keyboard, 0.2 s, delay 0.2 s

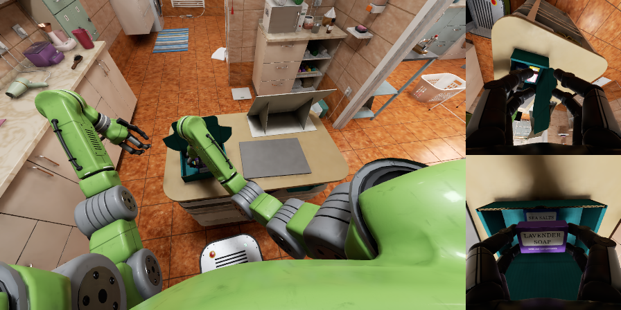R -141 633 378, -2 100 10, -97 0 -23, 70, tips 19 -44 146, 18 42 147, -18 42 147, -18 -44 147. L -364 508 382, 34 92 19, -49 1 87, 29, tips 19 23 146, 18 -23 147, -18 -23 146, -18 23 146. Base. Head -14 57. Camera 1605, 0 84 54, 100 0 0

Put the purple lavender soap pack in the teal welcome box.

R> d1 f35 w1 x15
